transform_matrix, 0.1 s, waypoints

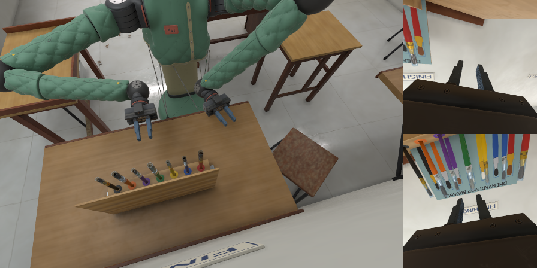R 688 -245 198, 100 0 0, 0 100 0, 29. L 668 88 130, 96 26 4, -27 96 1, 32. Base. Camera 1032 -122 807, -44 11 -89, 25 97 0
right matrix: 0.003 0.001 1.000 0.688 0.000 1.000 -0.001 -0.245 -1.000 0.000 0.003 0.198; gripper: 0.029
left matrix: 0.033 -0.265 0.964 0.668 0.021 0.964 0.264 0.088 -0.999 0.012 0.037 0.130; gripper: 0.032
base: 0.000 0.000 0.000

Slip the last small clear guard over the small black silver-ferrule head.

done
